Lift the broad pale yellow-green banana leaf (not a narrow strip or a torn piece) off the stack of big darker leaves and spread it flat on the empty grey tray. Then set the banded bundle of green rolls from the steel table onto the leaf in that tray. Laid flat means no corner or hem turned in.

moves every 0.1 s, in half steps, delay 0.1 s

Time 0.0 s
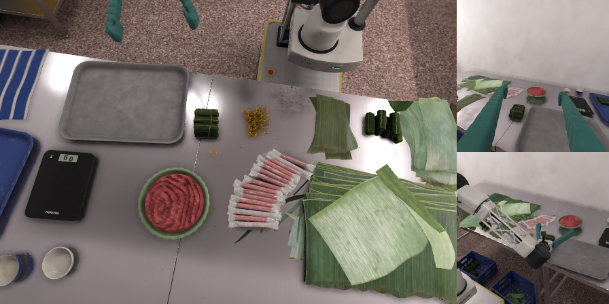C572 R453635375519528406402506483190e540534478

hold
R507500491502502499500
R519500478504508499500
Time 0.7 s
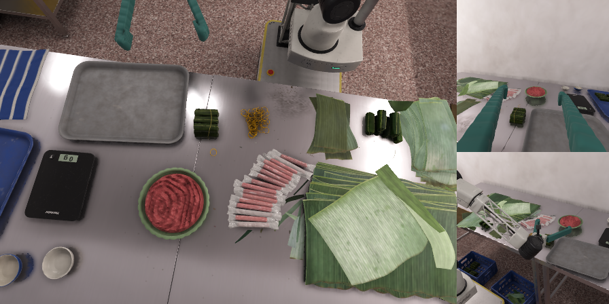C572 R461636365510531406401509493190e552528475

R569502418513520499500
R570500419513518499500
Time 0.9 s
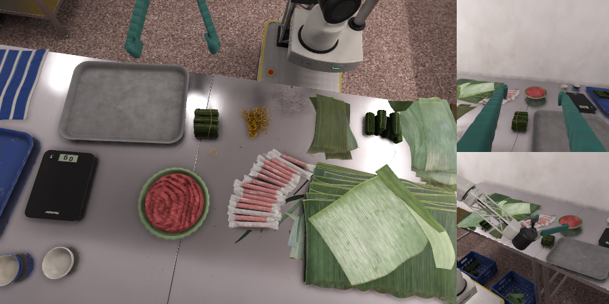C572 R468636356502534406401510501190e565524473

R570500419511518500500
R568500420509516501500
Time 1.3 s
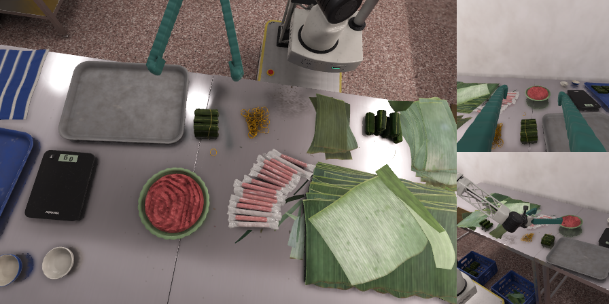C572 R483636338490541409402509515190e589518470

R562500427506510500500
R561500429506508500500
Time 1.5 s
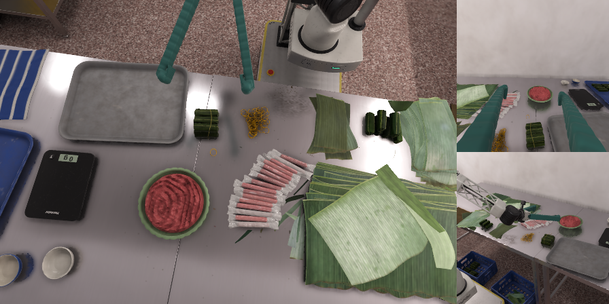C572 R490636331486544411402509520190e597516470

R562500433504508499500
R560498434504508499500
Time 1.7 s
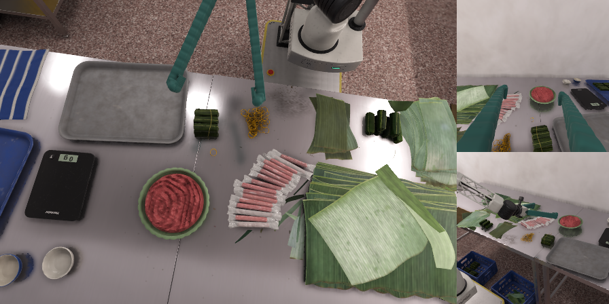C572 R496636323483546413403509523190e603515471

R561500436504508499500
R562498438504506499500
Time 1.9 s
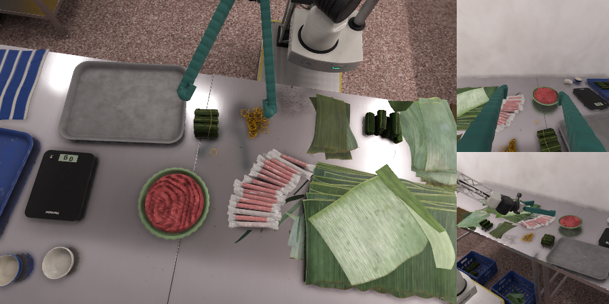C572 R503636316480547414404508527190e608515472

R562500439503506497500
R563500441503506497500
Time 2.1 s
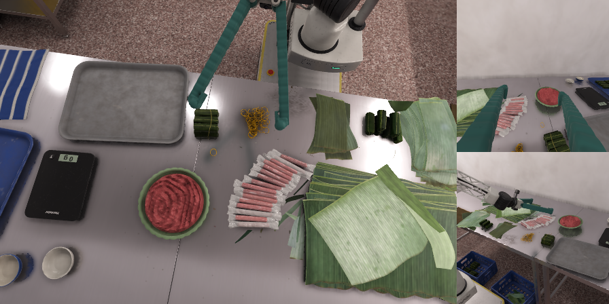C572 R509637310477549416405508530190e611515473

R566500444503506497500
R567500446505506496500
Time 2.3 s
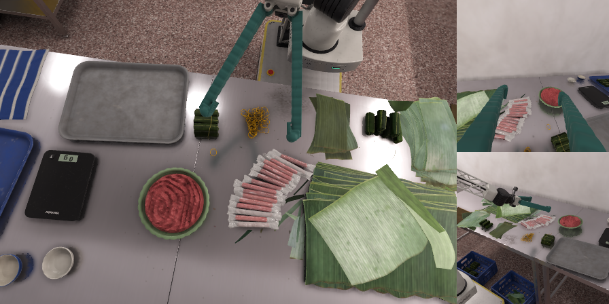C572 R516637304475550417406509534190e613515473

R567500446505506496500
R569500445502506495500
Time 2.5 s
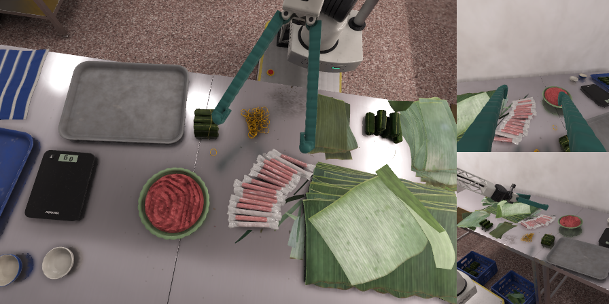C572 R522637299473552419407509536190e615515473

R570502447502508495500
R571502451504508494500
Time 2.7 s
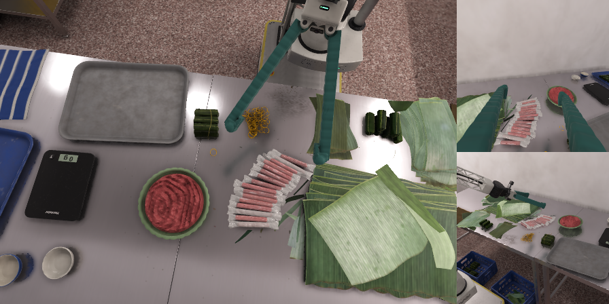C572 R531637292471554421409510541190e616515473

R574502452504506494500
R574502452504506494500
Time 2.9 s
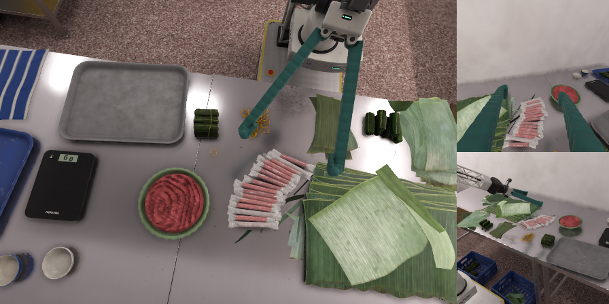C572 R539637287468556424411510545190e616515471

R576504453504508494500
R579504454504508494500
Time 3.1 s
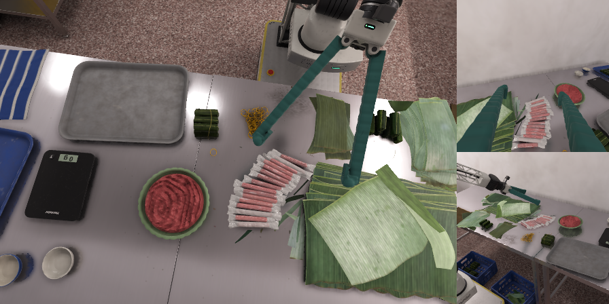C572 R547637282466558426413511548190e617515469

R581506456506510493500
R585504454505510492500
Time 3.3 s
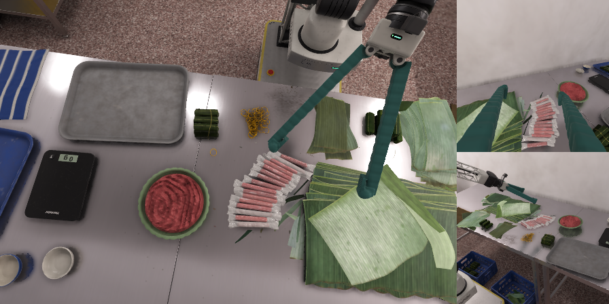C572 R553637278465560428415511551190e617515466

R591502454505512492500
R595504452507514491500
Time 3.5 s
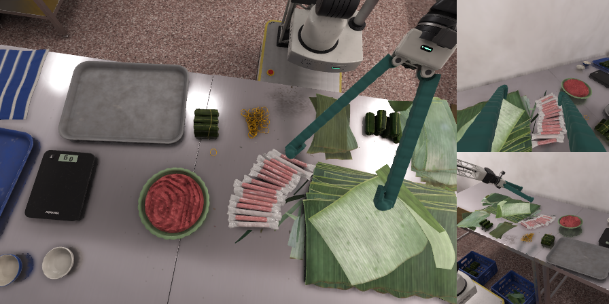C572 R565637272462563432419512557190e618516461

R598504453507514491500
R598502453507516491500
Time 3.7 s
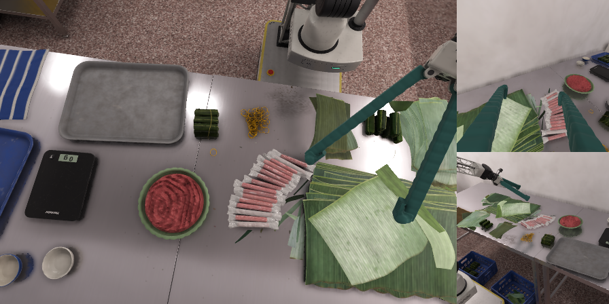C572 R575637267459566437423512563190e620516454

R596500454507516491500
R597504452509518490500
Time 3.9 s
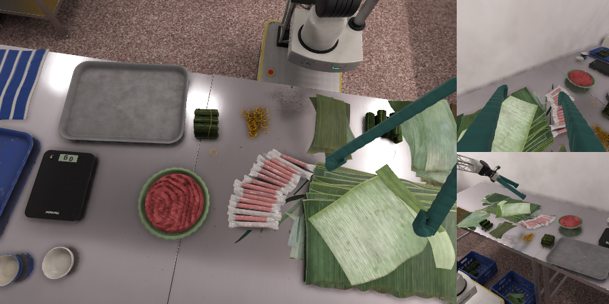C572 R586637263457569442428513568190e622518446

R593512451509520490500
R587528449511524489500
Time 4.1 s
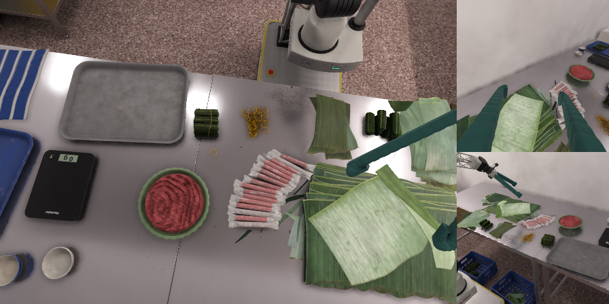C572 R596638258455573448434512574190e626520436

R560554455512524493500
R529584463516520496500
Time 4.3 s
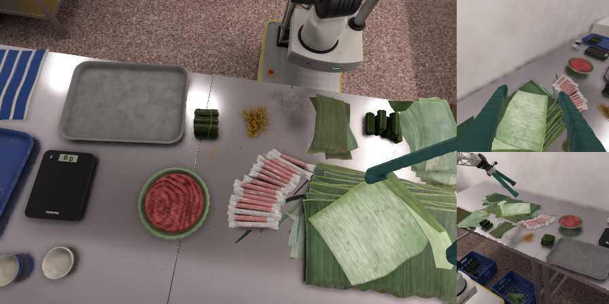C572 R605642252453577456442510581190e631524424

R499594475514514497500
R483588483512512498500
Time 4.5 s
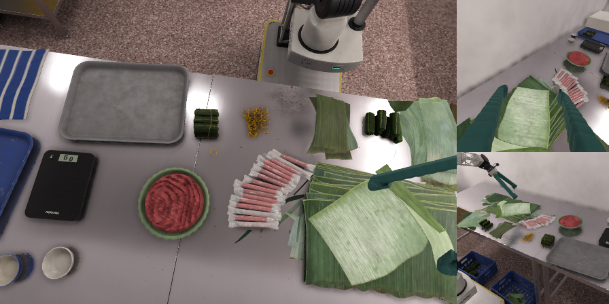C572 R607652249451580465448505585190e635530410

R479566491509508501500
R486550492506504500500
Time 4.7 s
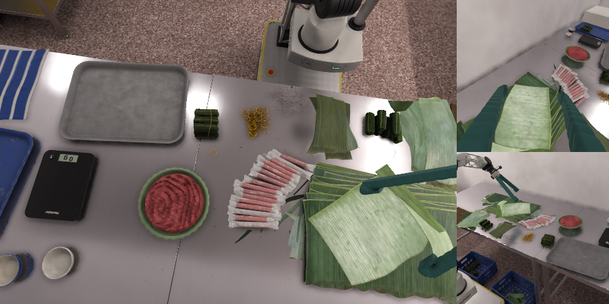C572 R605660247450582471452502588190e636534401

R493526498
R496508500500500500500
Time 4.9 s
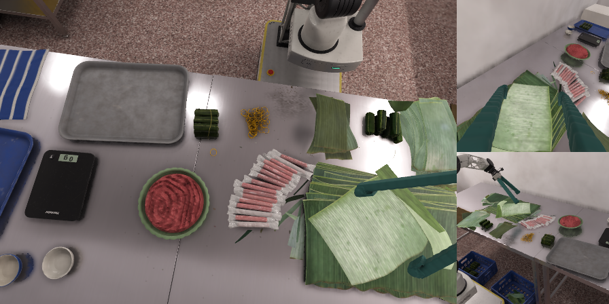C572 R604665247450582473453500588190e636537396

R498500501
hold
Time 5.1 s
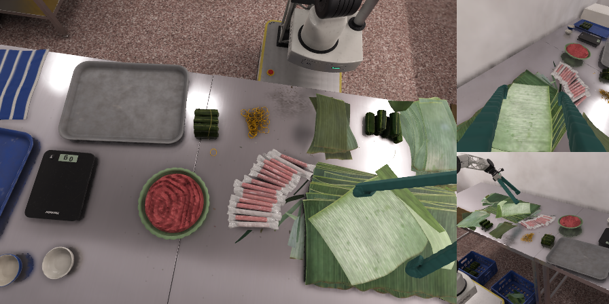C572 R604665247450582473453500588190e636537395

R500500500500500500460
R493508494500500500460
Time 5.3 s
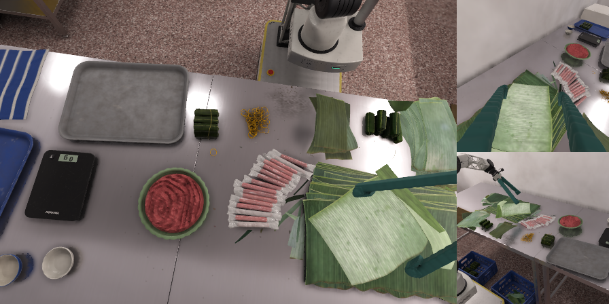C572 R604665247449582473453500588190e636537395

R484520487500500500460
R475534480
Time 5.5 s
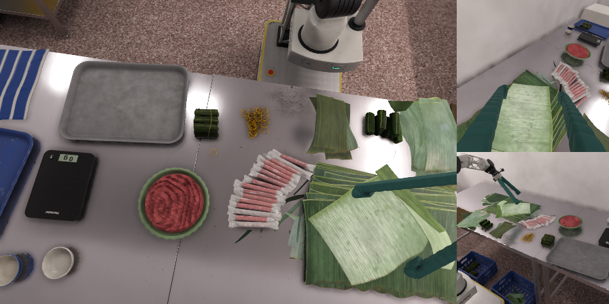C572 R603667246449582473453500588190e636538395

R472542472500502500500
R467546470500502500460
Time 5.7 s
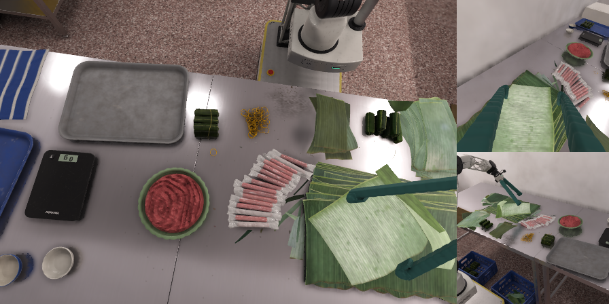C572 R600671243450582473453500588179e635539392

R467546470498500501460
R470546473498500501460
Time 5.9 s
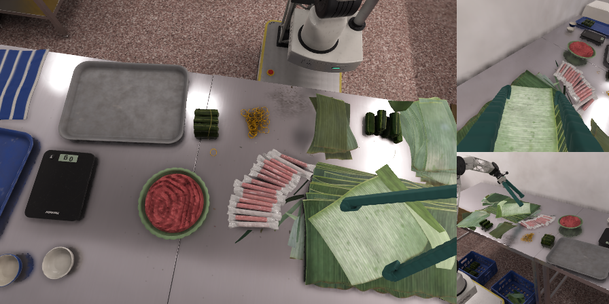C572 R596676240449582474454499589161e634542387

R475546480498500501463
R479546485
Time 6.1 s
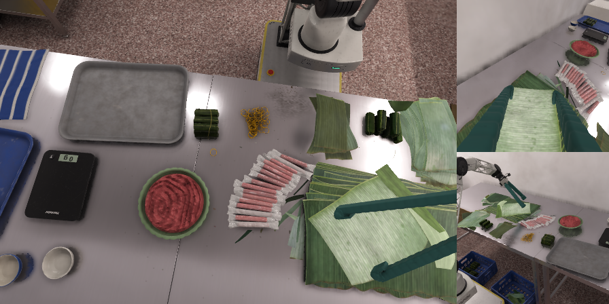C572 R594679238449582474454500589148e633544384

R483540489
R487538494
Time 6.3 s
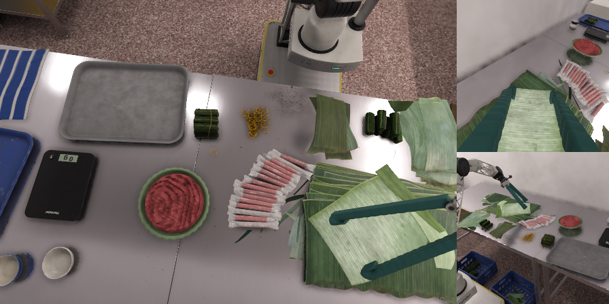C572 R591686236449582474454500589125e632546381

R490538495
R495530498
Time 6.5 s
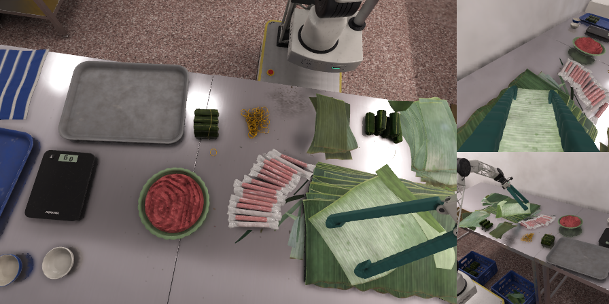C572 R590690235449582474454500589120e632547379

R499522498
R502510499
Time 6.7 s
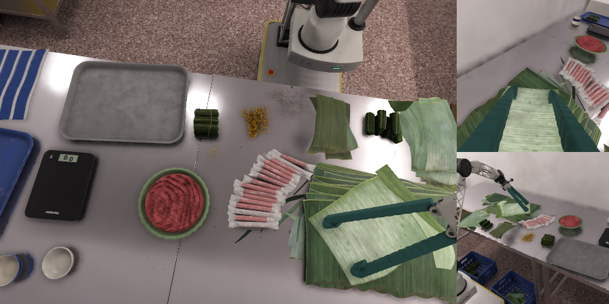C572 R589693235449582474454500589120e631548377

hold
R500506500
hold
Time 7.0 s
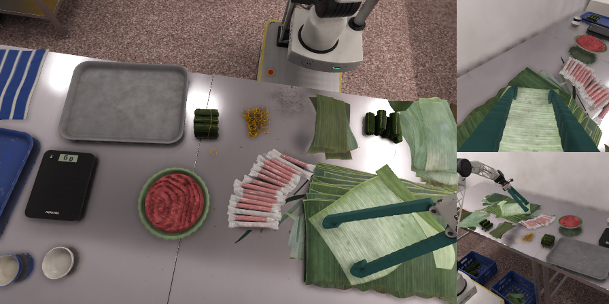C572 R589693235449582474454500589120e632549377

R500506500500500500490
R500506500500500500490
R500504500500500500490
hold
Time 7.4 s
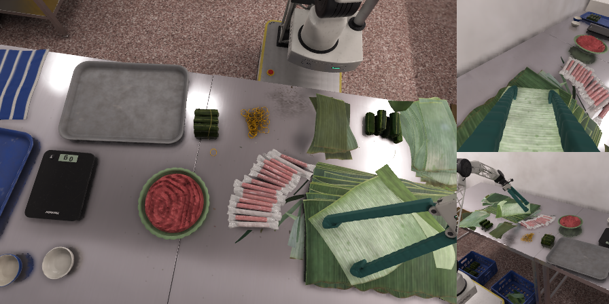C572 R589693235449582474454500589119e632549377

R500504500500500500490
R500506500500500500490
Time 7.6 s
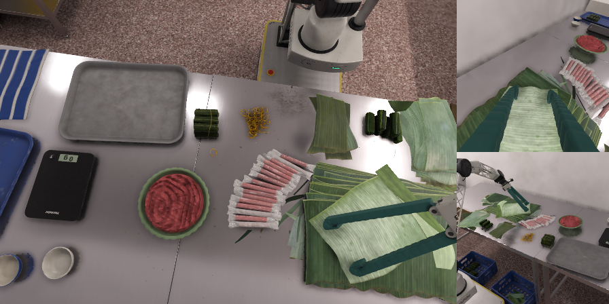C572 R590693235449582474454500589111e632549377

R500506500500500500490
R500506500500500500490
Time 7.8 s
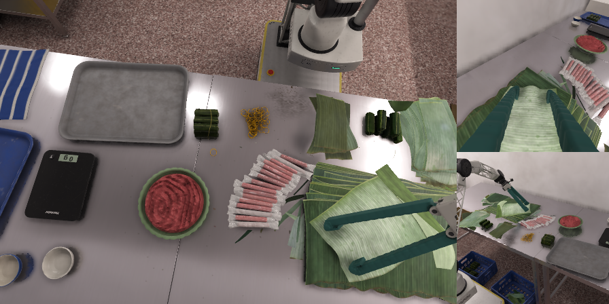C572 R590693235449582474454500589103e632549377

R497506499500500500490
R497506499500500500490
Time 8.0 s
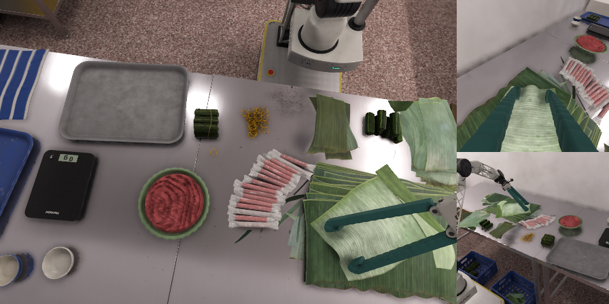C572 R590693235449582474454500589095e632549377

R500506500500500500490
R500508500500500500490
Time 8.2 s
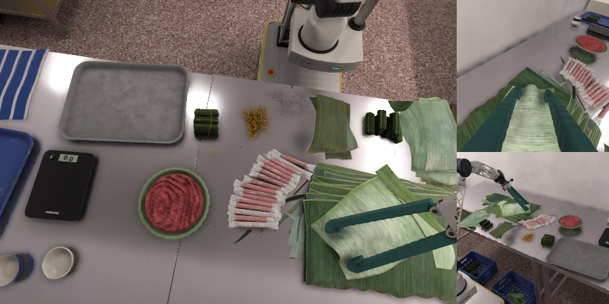C572 R590693235449582474454500589087e631549377

R500508500500500500490
R498508501500500500490
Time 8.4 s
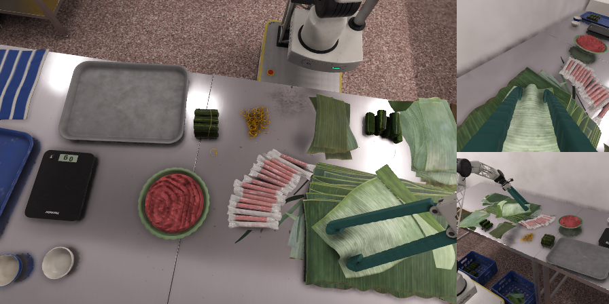C572 R590693235449582474454500589081e632549377

R497508499500500500490
R499508498500500500490
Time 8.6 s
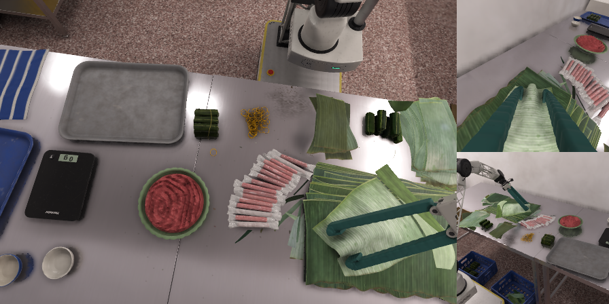C572 R590693235449582474454500589072e631549377

R500508500500500500490
R500508500500500500490
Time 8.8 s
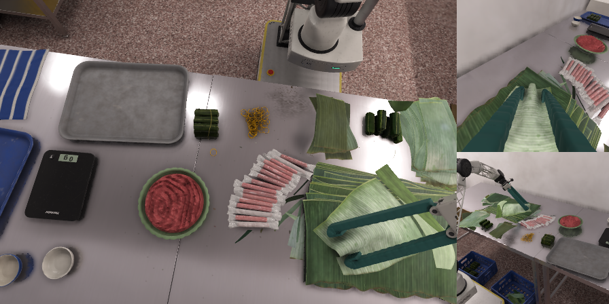C572 R590693235449582474454500589064e631549377

R498508501500500500490
R497510499500500500490
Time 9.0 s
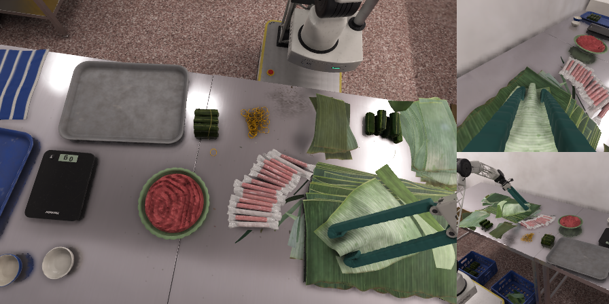C572 R590693235449582474454500589056e631548377

R499510498500500500490
R500510500
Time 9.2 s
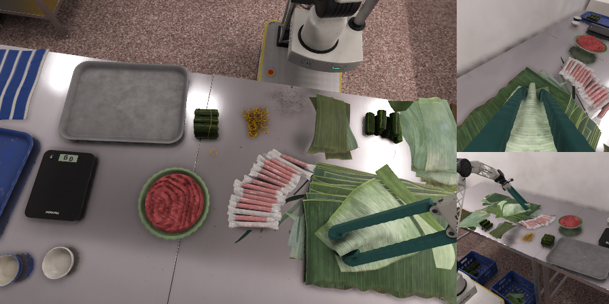C572 R590693235449582474454500589050e631548377

hold
hold
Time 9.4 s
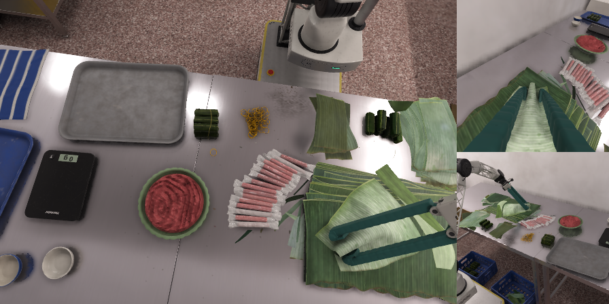C572 R590693235449582474454500589044e631549377

hold
R498508501
hold
R500506500
R500504500
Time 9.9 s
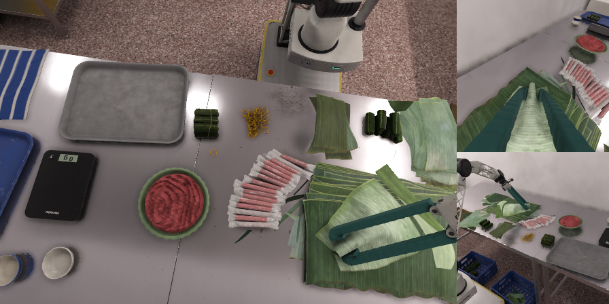C572 R590693235449582474454500589043e631548377

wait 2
R500502500500500500490
R500498500500500500490
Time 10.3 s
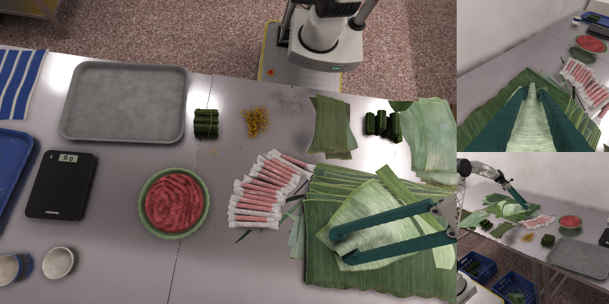C572 R590692235449582474454500589043e631548377

R498494501500500500490
R500492500500500500490
